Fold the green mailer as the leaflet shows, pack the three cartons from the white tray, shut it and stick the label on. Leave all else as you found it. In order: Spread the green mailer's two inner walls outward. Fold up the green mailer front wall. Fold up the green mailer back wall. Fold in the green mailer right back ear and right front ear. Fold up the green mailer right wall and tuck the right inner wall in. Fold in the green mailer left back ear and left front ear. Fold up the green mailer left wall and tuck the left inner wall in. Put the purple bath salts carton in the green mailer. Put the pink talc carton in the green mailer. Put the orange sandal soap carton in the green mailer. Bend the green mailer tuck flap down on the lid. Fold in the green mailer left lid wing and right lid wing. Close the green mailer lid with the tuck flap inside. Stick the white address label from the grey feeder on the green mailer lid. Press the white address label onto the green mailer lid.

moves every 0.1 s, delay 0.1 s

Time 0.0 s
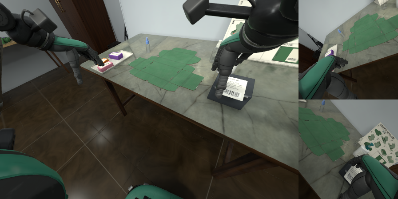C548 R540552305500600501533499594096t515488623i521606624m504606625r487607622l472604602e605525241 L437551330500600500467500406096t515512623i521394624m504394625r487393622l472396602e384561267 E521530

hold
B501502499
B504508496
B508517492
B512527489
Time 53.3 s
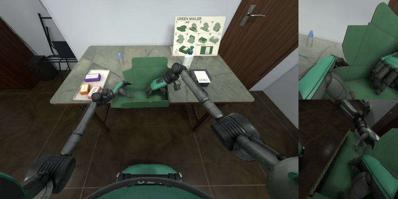C553 R510630350499600500400499502075t515504624i521601626m504588624r488589621l473591608e566586277 L470626361588547510499523403060t506495621i521420625m504420625r488419622l472417609e424602250 E500545

Ri500499499m500502501l500501500 L467496504480500500500t507494503
Ri500493499 L478498504487500500500t508492503
Ri500489499 Lt506493502
Rt500508501i500499501m500501501 Li500500501
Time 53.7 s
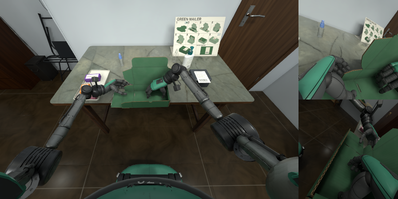C553 R510630351500600501400500502074t515503624i521598625m504587624r488589621l473592608e566586277 L459624361588547500499501400056t512491623i521420625m504420625r488419622l472417609e414596254 E500545

Rt501515501i500498502m500499501
Ri500498501 L500501501
hold
Rt501515499i500496500m500496500 L498500502498501504500t501495500i500505500m500505500r500505500l500504500
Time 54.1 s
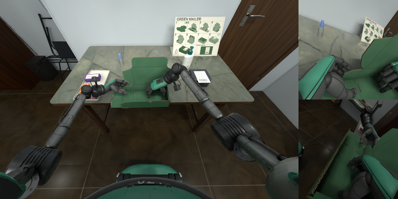C553 R510630351500600501400500502069t515507625i521594626m504588625r488589621l473592608e566586277 L459624361588547499499500400053t514487624i521420626m504420625r488419622l473417609e414596254 E500545

Rt500512499m500497500 L497497502494502511500
Rt500508500i500498501m500498501 L495495502492503517500t501500500i500501499m500501500l500504500
Rt500502500i500499500m500500501 L494495502491503519500t500493499i500504499m500501499
Rt500498501 L496497494493501515500t500499500i500501500m500501500
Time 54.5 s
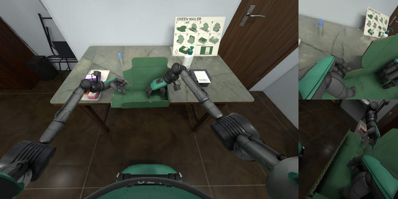C553 R510630351500600501400500502062t515513624i521593626m504587625r488589621l473592608e566586277 L457624361579561492497491400046t515484624i521424625m504423625r488424622l473421609e410592257 E500545

Rt500497500i500501499m500501500 L501499480498498508500t500496500i500502500e481497484
Rt500496500 L509501470502497502500t501491499i500505500m500504500
Rt500495500i500502500m499502501 L517500469503497500500t500501500i500499500m500500501
L525500475504496500500i500499500m500499500
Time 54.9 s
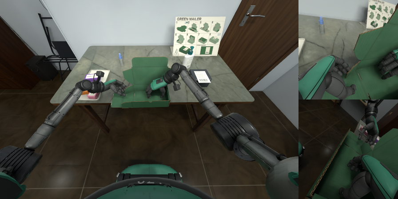C553 R510630351500600501400500502062t515512624i521593626m505586624r488589621l473592608e566586278 L459623352572569493500489401036t516477624i521426625m504426625r488424622l473422609e403590252 E500545

Rt500495500i500503500m500503501 L530501483505495500500
Rt500494500 L534503491507493500500
L535504499510489501500
L532504506512488501500i500502500
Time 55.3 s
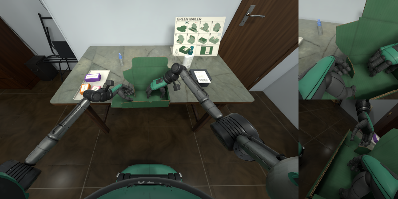C553 R510630351500600501400500502064t515511624i521595626m504585625r488589621l473592608e566586277 L472624346571570505510498400043t515482624i521424625m504425625r488424622l473422609e404594243 E500545

L526503511511489501500
L518503511508492501500
L509503508504495501500i501500500
L494494500499501500500i501499500
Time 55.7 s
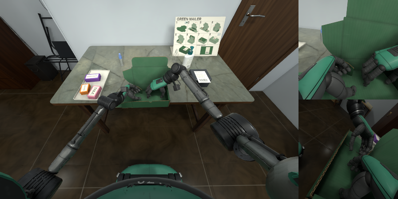C553 R509630351500600501400500502064t515511624i521596626m504586624r488589621l473592608e565586277 L481625350568569525523512403042t515482624i521426625m504425625r488424622l473422609e417602239 E500545

L477480489493507499500i500499500
L466472478489509501500
L464474469487507505500
L467482461487502509500
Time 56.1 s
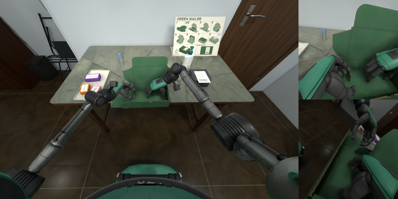C553 R509630351500600501400500502064t515511624i521596626m505585624r488589621l473592608e566586277 L472617343569571513516502401042t515482624i521425625m504425625r488424622l473422609e407597239 E500545

L471489456487498512500
L480496453489495511500
L493500454491494506500
L501510466493494502500
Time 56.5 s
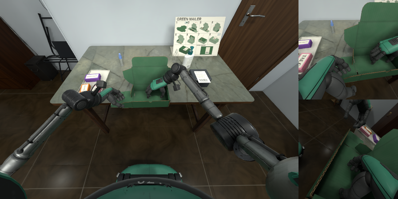C553 R509630351500600501400500502064t515511624i521596626m505585624r488589621l473592608e566586277 L461613324558581504521489403042t515482624i521425625m504425625r488424622l473422609e394589230 E500545

L502524485495495501500
L503527508496497501500
L504518529497497501500
L509507537498498505500
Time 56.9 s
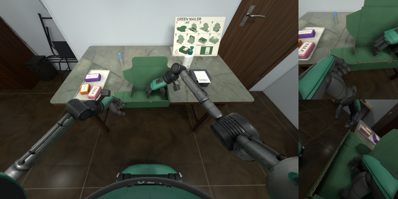C553 R509630351500600501400500502064t515511624i521596626m504586624r488589621l473592608e566586278 L462621321557582502527484405042t515482624i521425625m504425625r488424622l473422609e395590224 E500545

L516502533498499510500
L522499525501504515500
L526499517506513519500
L525500511510524520500i501498500
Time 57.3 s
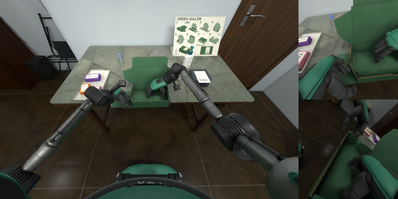C553 R509630351500600501400500502064t515511624i521596626m504585624r488589621l473592608e566586277 L467622332546589501529486405042t515482624i521426625m504425625r488424622l473422609e404595240 E500545

L522501508511535519500
L519501505511543516500
L516501501510546512500
L511501499508540507500
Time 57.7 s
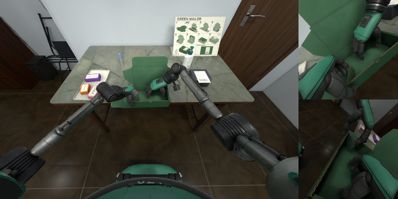C553 R509630351500600501400500502064t515511624i521596626m505585624r488589621l473592608e566586277 L476623336518598500476504403043t515482624i521424625m504425625r488424622l473422609e404591251 E500545

L506501499505529503500
L502495499502517500500
L497484498t500499500
L491473496t500496500i500501500r500505500l500504500
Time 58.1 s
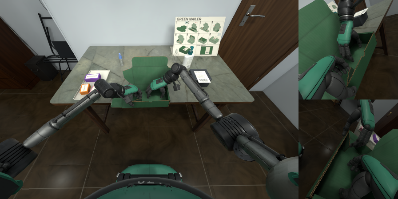C553 R509630351500600501400500502064t515511624i521596626m505586624r488589621l473592608e566586277 L478621335514599501442508419044t515483624i521424625m504425625r488424622l473422609e400586255 E500545

L484470494t500492499i499504500m500502500r500506500l500506500
L484477494t499500500i499501500m500500501r500499500l500499500e483485497
L491489497
Lm500499500r500496500
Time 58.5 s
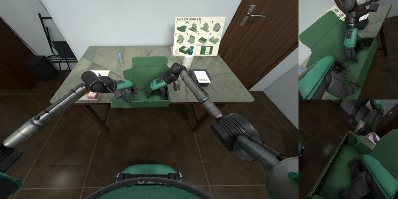C553 R509629351500600501400500502064t515511624i521596626m504585624r488589621l473592608e566586277 L473610332514599501443509419038t515479624i521426625m504425626r488426622l473424609e394580254 E500545

L501500502
hold
hold
hold
L501500501
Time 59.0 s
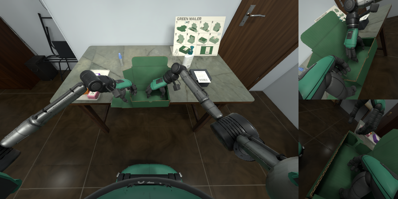C553 R509629351500600501400500502064t515511624i521596626m505586624r488589621l473592608e566586277 L473610332514599500443509419042t515482624i521425625m504425625r488424622l473422609e393580254 E500545

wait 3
Lt502490500i500485500m500488500r500487500l499513500
hold
Li500487500m500488500r500488500l500513499
Lm500493500l502512498
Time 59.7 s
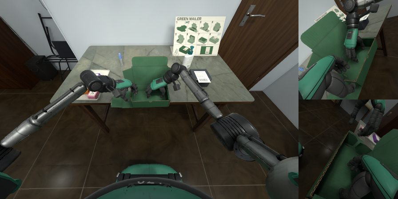C553 R509629351500600501400500502064t515511624i521596626m505586624r488589621l473592608e566586277 L473610332514599500443509419046t516473624i521412625m504414625r488413622l472433609e393580254 E500545

Lm500496500r500497500l503512497
Ll503511496
Ll504511496
Ll504510495
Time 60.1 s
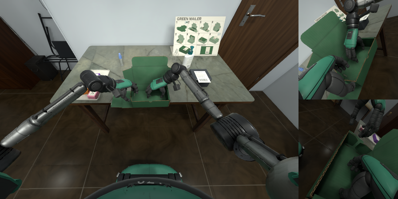C553 R509629351500600501400500502064t515511624i521596626m505586624r488589621l473592608e566586277 L473610332514599500443509419048t517472624i521409625m504409625r488409622l475448605e393580254 E500545

Ll504510494
Ll504509494
Ll503509493
Ll503508493
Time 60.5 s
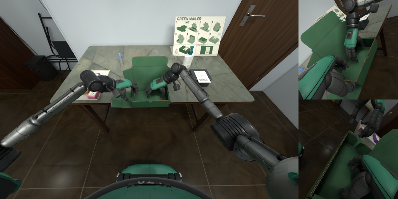C553 R509629351500600501400500502064t515511624i521596626m505586624r488589621l473592608e566586277 L473610332514599500443509419048t517472624i521409625m504409625r488409622l480459599e393580254 E500545

L499501501501498500500l504507492
L492504497507489500500l502507492
L484506493514479500500l502505493
L481507490518474499500l500504494
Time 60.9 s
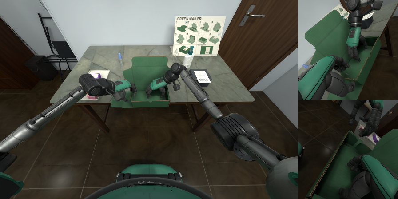C553 R509629351500600501400500502064t515511624i521596626m505586624r488589621l473592608e566586277 L470611331513599508451514414048t517472624i521409625m504409625r488409622l484470588e392580251 E500545

L481507490520473499500l500502495
L481507491520473499500l500501496
L482507491519473499500l500500496
L481510492519473499500l500500496
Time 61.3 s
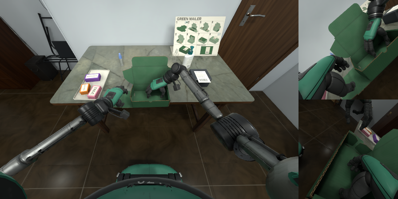C553 R509629351500600501400500502064t515511624i521596626m505586624r488589621l473592608e566586277 L462613328506592539486540409048t517472624i521409625m504409625r488409622l485473582e391586233 E500545

L481515493520475500500l500500496
L480526494521480502500l500500496
L480537495521485504500l500500496
L480544495521488505500l500500496e523510480
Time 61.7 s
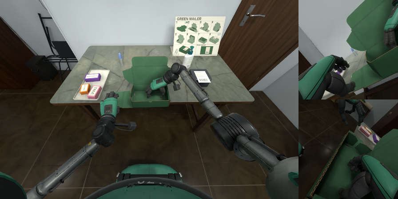C553 R509629351500600501400500502064t515511624i521596626m504586624r488589621l473592608e566586277 L453620326490576564513565425048t517472624i521409625m504409625r488409622l485473576e403596215 E500545

L483543497520490505500l499500496e519509495
L490528508514494503500l499499497
L496511520l499499497
L499503527l500499497
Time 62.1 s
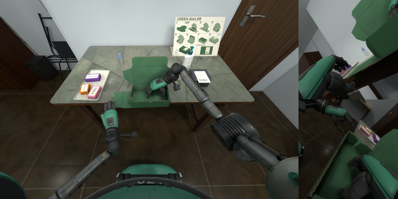C553 R509630351500600501400500502064t515511624i521596626m504586624r488589621l473592608e566586277 L447634327478559578517581444048t517472624i521409625m504409625r488409622l484472572e411600212 E500545

L500500526l500499496
L501489516500500501500l500499496
L502477506501500501500l499499497
L504471501502500501500l499499497
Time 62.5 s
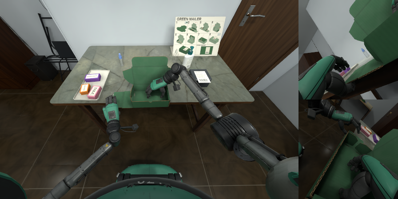C553 R509630351500600501400500502064t515511624i521596626m505585624r488589621l473592608e566586277 L446631335477558578516581444048t517472624i521409625m504409625r488409622l484471567e414602217 E500545

L505470501502500501500t499499501l499499497
L509472502501501500500t499498501l499499497
L513473502t500495500l499498497
L517474502500502500500t501492499l499498497
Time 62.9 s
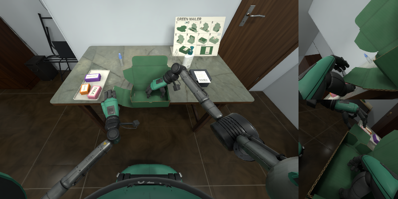C553 R509630351500600501400500502064t515511624i521596626m504585624r488589621l473592608e566586277 L450619336477557579515582446051t515474626i521409625m504409625r488409622l482469563e413602216 E500545

L519475502498502500500t501491498l499498497
L522478503496503499500t501495498l499498497e508505507
L524481504493502498500t500500498l499498497e512506510
L524486507483499495500t500504499l499498497e525510517
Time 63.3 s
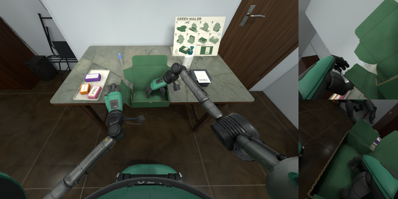C553 R509629351500600501400500502064t515511624i521596626m504585624r488589621l473592608e566586277 L458609336480560578514580442044t515467624i521409625m504409625r488409622l481467559e416603218 E500545

L524490509473497493500t500505499l499498498e537512527
L519495509467499492500l499498498e537509535
L512498508467502492500t501500500l499498498e524502541
L506500505478503495500t502496500l499498498e510498530
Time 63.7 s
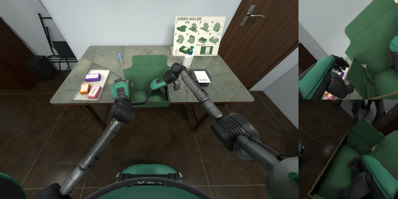C553 R509630351500600501400500502064t515511624i521596626m504586624r488589621l473592608e565586277 L466606338486586549523551417049t514473623i521409625m504409625r488409622l480464556e429607228 E500545

Lt502494501e502498513
hold
L501501501
L501501502498500499500
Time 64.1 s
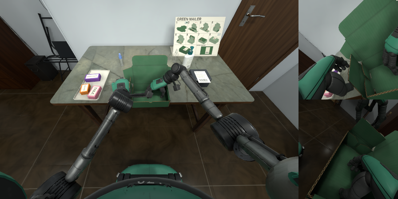C553 R509630351500600501400500502064t515511624i521596626m504585624r488589621l473592608e566586278 L467607338490592538523539411045t515469624i521409625m504409625r488409622l479462554e431607236 E500545

L499503505487504497500e497496521
L497504508476509495500e492490536
L494503509478520495500e483489529
L493502507487530496500
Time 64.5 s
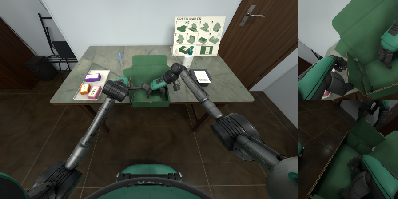C553 R509630351500600501400500502064t515511624i521596626m504586624r488589621l473592608e566586277 L467608339497598518515518403044t516467624i521409625m504409625r488409622l479462554e430605243 E500545

L491504504494534494500
L491505504497534492500i501501500
L491508504503533487500i502501500
L491510504508530481500i502502500
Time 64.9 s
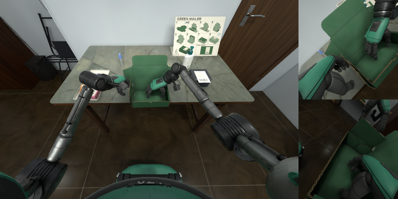C553 R509630351500600501400500502064t515511624i521596626m504585624r488589621l473592608e566586277 L464609341512599508469511405043t516467624i521409625m504409625r488409622l479462554e419601247 E500545

L490512504511528478500i502501500e484498483
L491512504512527478500e494499492
L494513505513526478500i500499500e505502502
L497513505515526478500i499497500e514503512
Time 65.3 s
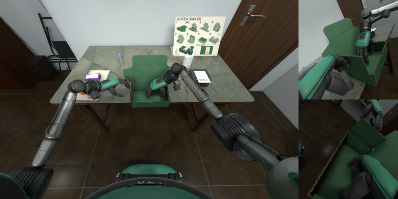C553 R510630351500600501400500502064t515511624i521596626m504585624r488589621l473592608e566586277 L461613342544589512442538428042t516467624i522411625m504409625r488409622l479462554e412599241 E500545

L498514505517525478500i498496500
L500513506516523479500i498496500
L507509504511516487500i498497500
L514504502506508496500i500499500
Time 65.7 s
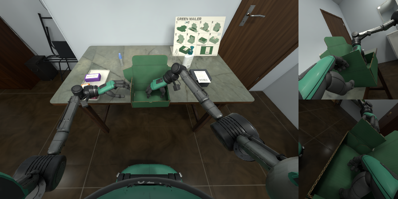C553 R509630351500600501400500502064t515511624i521596626m505585624r488589621l473592608e566586277 L461618344572569510439569461044t516467624i520407625m504409625r488409622l479462554e418600250 E500545

L518502500503503501500i502501500
L519502500502502501500i504502499
L520504500502502502500i506501499
L519504501502503504500i506500499
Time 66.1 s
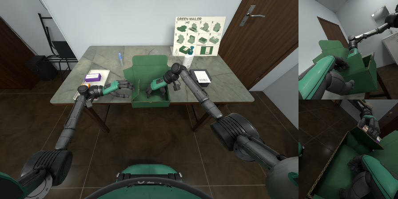C553 R510630351500600501400500502064t515511624i521596626m504585624r488589621l473592608e566586277 L467618344574567510439572468042t516467624i521410625m504410625r488409622l479462554e422599253 E500545

L515504500505503512500i501499500
L510505499508504520500i497499501m500498501
L507505498509504524500
L508506498509505525500m501500501
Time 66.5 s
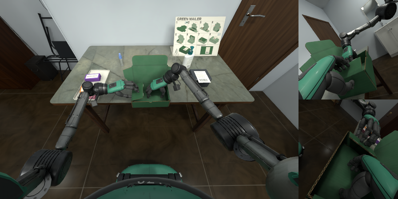C553 R510630351500600501400500502064t515511624i521596626m504585624r488589621l473592608e566586277 L472619344560579513424561477044t516467624i523409625m504408625r488409622l479462554e422599254 E500545

L508506498509506525500i498501500m501502501
L507508498509507525500m501504500
L507511498507509525500i499502500m501505499
L506513498505511524500i500502500m500504498
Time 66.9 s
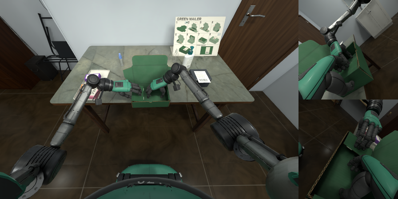C553 R510630351500600501400500502064t515511624i521596626m504585624r488589621l473592608e566586277 L473622343531593520406533491044t516469624i520409625m505410626r488409622l479462554e417597255 E500545

L505515499503508521500
L504516500501504517500
L502511501500501510500
L501506501
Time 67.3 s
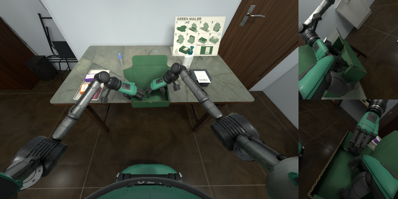C553 R509630351500600501400500502064t515511624i521596626m504585624r488589621l473592608e566586277 L474627343507597521400507501044t516470624i520410625m505413624r488409622l479462554e416593260 E500545

hold
Li502499500m499495501
Lt500493500i502507500m499506502r500507500
Lt501489500i501514501m499507503r499514500
Lm499513499r497511501
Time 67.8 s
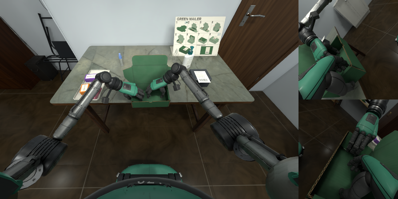C553 R509630351500600501400500502064t515511624i521596626m504585624r488589621l473592608e566586277 L474628343506598521400505501044t516469625i521410625m504411625r488410622l479462554e417593261 E500545

Lt501489498i500508500m500514497r498514498
Li500502500m501514497r500514497
Lm501514496r501514497
Lt501491498i500506499m501513495r502513496
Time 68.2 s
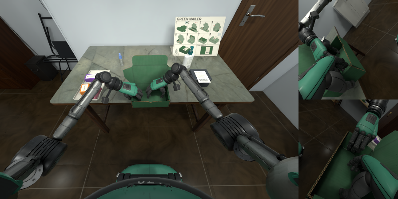C553 R510630351500600501400500502064t515511624i521596626m504585624r488589621l473592608e566586277 L474628343505598521400505501030t516467626i521420626m503425625r485429620l479462554e417593261 E500545

Lm501513495r502513495
Lm501513494r502513495
hold
hold
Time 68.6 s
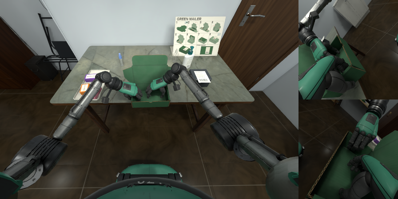C553 R509630351500600501400500502064t515511624i521596626m504585624r488589621l473592608e566586277 L474628343505598521400505501023t516469626i521426625m505436621r487440617l479462554e417593261 E500545

hold
hold
L499502501499500496500
L498502501499500492500
